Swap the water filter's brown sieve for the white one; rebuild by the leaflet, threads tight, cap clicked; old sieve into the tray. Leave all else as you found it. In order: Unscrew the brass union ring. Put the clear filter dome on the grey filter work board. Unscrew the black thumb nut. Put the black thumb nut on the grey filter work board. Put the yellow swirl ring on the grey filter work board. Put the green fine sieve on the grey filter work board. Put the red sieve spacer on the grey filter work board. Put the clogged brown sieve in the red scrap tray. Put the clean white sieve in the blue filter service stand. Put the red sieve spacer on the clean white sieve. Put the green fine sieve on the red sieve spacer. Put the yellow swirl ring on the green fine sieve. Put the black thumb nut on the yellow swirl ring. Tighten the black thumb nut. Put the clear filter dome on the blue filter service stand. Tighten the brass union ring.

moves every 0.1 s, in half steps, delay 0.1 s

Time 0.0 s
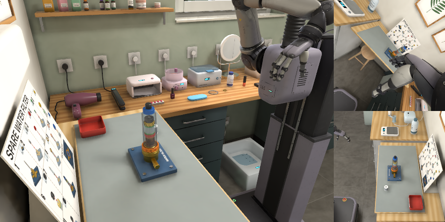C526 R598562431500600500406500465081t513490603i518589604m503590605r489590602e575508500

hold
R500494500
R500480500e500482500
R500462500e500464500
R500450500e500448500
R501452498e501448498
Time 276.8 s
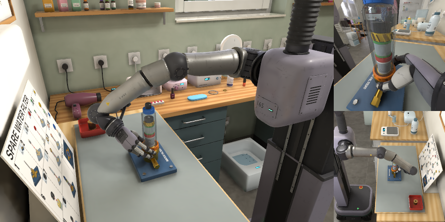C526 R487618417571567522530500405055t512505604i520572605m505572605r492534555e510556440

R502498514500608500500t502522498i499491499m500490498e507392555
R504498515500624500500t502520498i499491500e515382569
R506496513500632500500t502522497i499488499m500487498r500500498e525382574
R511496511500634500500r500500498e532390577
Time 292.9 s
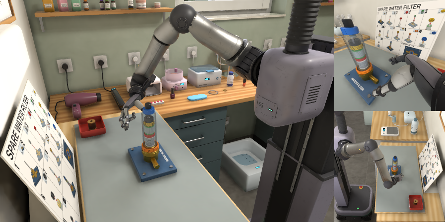C526 R476606443545566440420499440081t512490603i520589604m505590605r492534555e517523463

R491480535
hold
hold
hold
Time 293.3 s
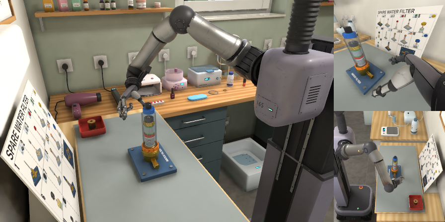C526 R474602451547567442423500437081t512490603i520589604m505590605r492534555e516524467

hold
hold
hold
hold
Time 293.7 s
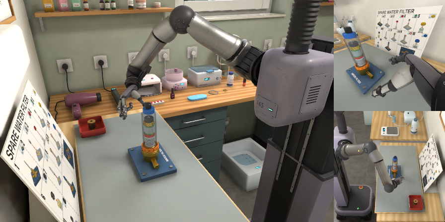C526 R474602451547567442423500437081t512490603i520589604m505590605r492534555e516524467

hold
hold
hold
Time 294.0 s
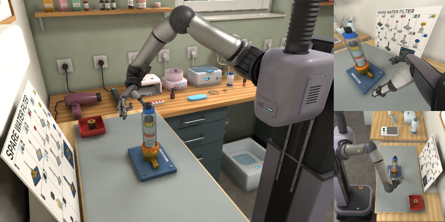C526 R474602451547567442422500437081t512490603i520589604m505590605r492534555e516524467

hold
hold
hold
hold
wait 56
done
